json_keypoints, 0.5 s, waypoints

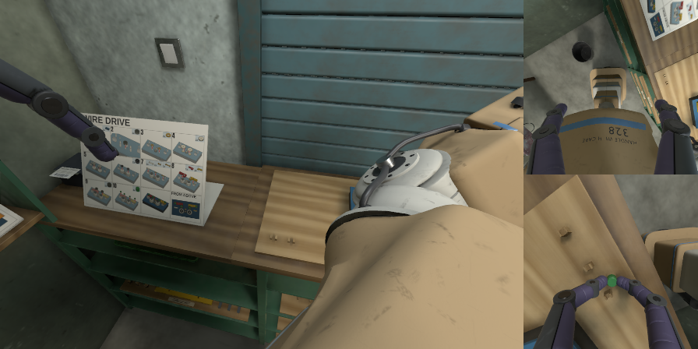R -193 -553 26, 0 0 -100, 15 99 0, 11, tips 0 -12 145, 0 15 146. L 279 -46 437, 0 0 -100, 0 -100 0, 126, tips 0 75 146, 0 -74 147. Base. Head -54 40. Camera 66 -72 544, 45 -62 -65, -81 -58 0
{"right": {"points": [-192.8, -553.8, 145.5, -194.8, -568.9, 25.5, -190.3, -537.9, 25.6], "thumb": [0.0, -12.5, 145.4], "index": [0.0, 15.4, 146.5]}, "left": {"points": [279.5, -46.3, 557.2, 279.3, -119.0, 437.0, 279.3, 27.1, 437.3], "thumb": [0.0, 74.6, 146.0], "index": [0.0, -74.0, 146.6]}, "base": [0.0, 0.0, 0.000], "head": [-0.948, 0.700]}

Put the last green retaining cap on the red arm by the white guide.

{"right": {"points": [-183.9, -565.4, 175.5, -185.3, -575.5, 55.5, -182.3, -555.7, 55.5], "thumb": [0.0, -4.7, 142.0], "index": [0.0, 1.9, 141.2]}, "left": {"points": [278.8, -46.7, 557.0, 278.6, -119.5, 436.9, 278.6, 26.6, 437.2]}, "base": [0.4, 0.2, 0.000], "head": [-0.947, 0.700]}
